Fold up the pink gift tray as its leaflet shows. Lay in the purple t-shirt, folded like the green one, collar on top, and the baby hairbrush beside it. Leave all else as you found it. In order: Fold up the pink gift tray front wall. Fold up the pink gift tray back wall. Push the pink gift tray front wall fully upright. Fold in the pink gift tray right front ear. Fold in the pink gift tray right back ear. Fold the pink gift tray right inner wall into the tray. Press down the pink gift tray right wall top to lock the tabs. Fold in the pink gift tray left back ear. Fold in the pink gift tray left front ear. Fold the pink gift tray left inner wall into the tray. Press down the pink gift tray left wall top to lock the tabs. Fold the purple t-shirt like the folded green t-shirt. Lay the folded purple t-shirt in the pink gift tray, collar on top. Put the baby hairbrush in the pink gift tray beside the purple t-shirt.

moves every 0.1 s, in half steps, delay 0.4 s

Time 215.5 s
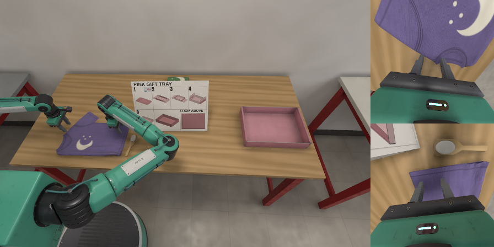C554 R398733407500600500495500400044e473696355 L317733411500600501495501400044e233654379

R501530496 L500534500
R501530496 L499532502
R499530494e501508496 L499532502
R499528494 L500530500
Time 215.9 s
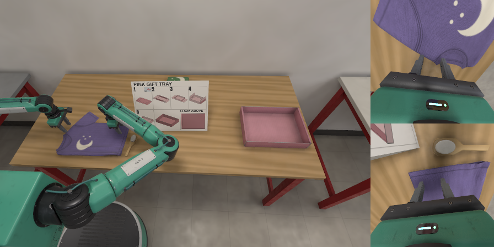C554 R398735407500600500495500400044e473696354 L317735411500600501495501400044e233654379

R499516497 L501518498
L499506497
hold
hold
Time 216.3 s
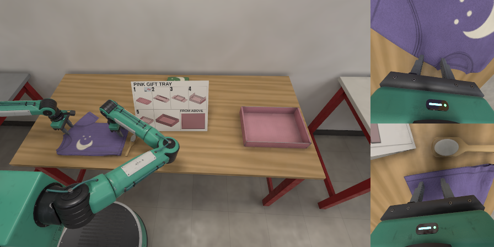C554 R398741407500600500495500400044e473699353 L317742412500600501495501400044e234658380

R499500497 L498500499
R499502497 L498502499
R499504497 L499504497
R498504499 L501504498
R498506499 L501504498
